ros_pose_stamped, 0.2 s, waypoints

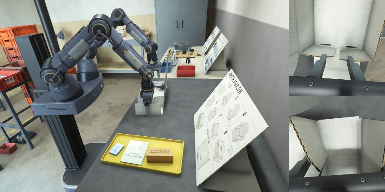R 515 -115 15, 0 3 -100, -9 -100 -3, 110. L 539 153 86, 4 0 -100, -100 9 -4, 46. Base. Camera 610 -970 541, -12 88 -46, 99 9 -9
right_pose: {position: {x: 0.5151, y: -0.1153, z: 0.0150}, orientation: {x: -0.999, y: 0.045, z: -0.001, w: 0.017}}
right_gripper: {position: 0.1100}
left_pose: {position: {x: 0.5389, y: 0.1533, z: 0.0861}, orientation: {x: -0.675, y: 0.738, z: -0.014, w: 0.014}}
left_gripper: {position: 0.0456}
base: {forward: 0.0000, left: 0.0000, turn_left: 0.000}

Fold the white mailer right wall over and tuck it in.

right_pose: {position: {x: 0.5160, y: -0.1095, z: 0.0274}, orientation: {x: -0.999, y: 0.044, z: -0.002, w: 0.023}}
left_pose: {position: {x: 0.5367, y: 0.1528, z: 0.0736}, orientation: {x: -0.675, y: 0.738, z: -0.009, w: 0.007}}
left_gripper: {position: 0.0471}
base: {forward: 0.0001, left: 0.0001, turn_left: 0.000}
